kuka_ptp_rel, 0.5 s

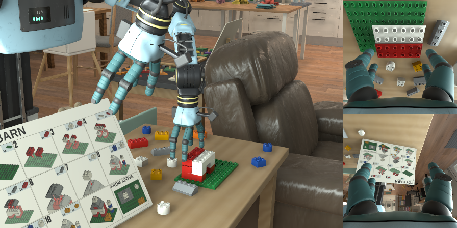R joints 106 24 -116 52 120 -107 108, 531 -235 381, -39 -4 -92, 10 -99 0, 112, tips 19 -66 131, 19 66 131, -19 66 131, -19 -66 131. L joints 58 58 -96 105 62 -63 150, 392 250 79, 1 0 -100, 8 -100 0, 105, tips 19 61 131, 19 -60 131, -19 -60 131, -19 60 131. Torso joints 793. Base. Camera 1071 -958 626, -50 81 -30, 85 52 1

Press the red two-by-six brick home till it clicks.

L: PTP_REL {A1 0.22, A2 -0.17, A3 0.06, A4 -0.65, A5 0.87, A6 -0.34, A7 -0.26}
L: GRIP(76.2)
L: SET_thumb({thumb_x 0.0, thumb_y -15.5, thumb_z 1.9})
L: SET_index({index_x 0.0, index_y 20.7, index_z 2.0})
L: SET_middle({middle_x 0.0, middle_y 20.8, middle_z 2.2})
L: SET_ring({ring_x 0.0, ring_y -21.1, ring_z 2.2})
